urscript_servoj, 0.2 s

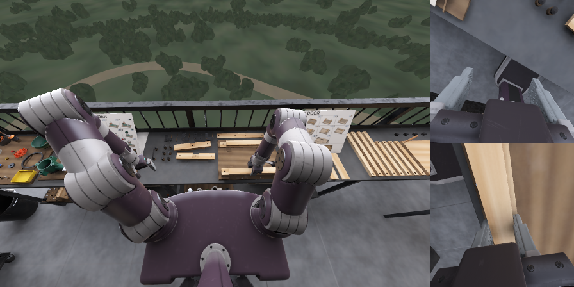R joints 11 33 61 86 20 1 -121, 336 -242 59, 0 0 -100, 100 0 0, 36. L joints 37 23 29 117 1 10 -18, 295 362 194, 0 -1 -100, 34 -94 0, 94. Torso joints 820. Base. Camera 12 -1 902, 53 -1 -85, -3 -100 0
servoj([0.1937, 0.5699, 1.0603, 1.5006, 0.3445, 0.0096, -2.1067]) # right
rq_move(158) # right
servoj([0.6396, 0.4038, 0.5133, 2.0491, 0.0255, 0.1776, -0.3160]) # left
rq_move(0) # left
set_torso([0.820])
set_base([0.000, 0.000, 0.0000])

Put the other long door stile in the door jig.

servoj([0.2051, 0.5272, 1.1640, 1.3923, 0.3628, 0.0755, -2.1357]) # right
rq_move(185) # right
set_base([0.000, 0.000, 0.0004])
